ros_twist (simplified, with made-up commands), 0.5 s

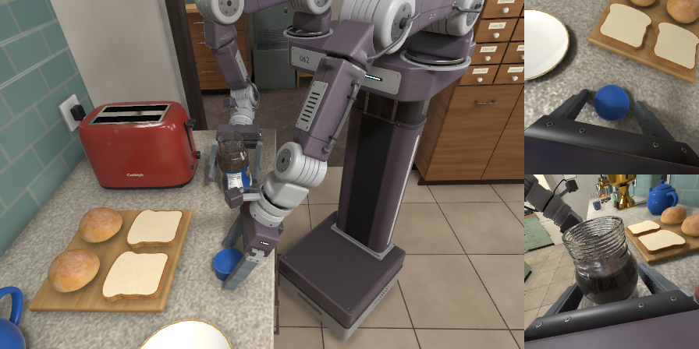R 485 -54 63, 69 60 -41, 65 -76 0, 99. L 635 115 21, 43 -31 -85, -58 -81 0, 90. Camera 837 473 551, -51 -60 -61, -73 68 -6

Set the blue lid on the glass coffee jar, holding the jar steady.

right_twist: {linear: {x: 0.000, y: 0.001, z: 0.000}, angular: {x: 0.00, y: 0.00, z: -0.02}}
right_gripper: {position: 0.056}
left_twist: {linear: {x: 0.001, y: 0.000, z: -0.002}, angular: {x: 0.00, y: 0.01, z: 0.01}}
left_gripper: {position: 0.047}
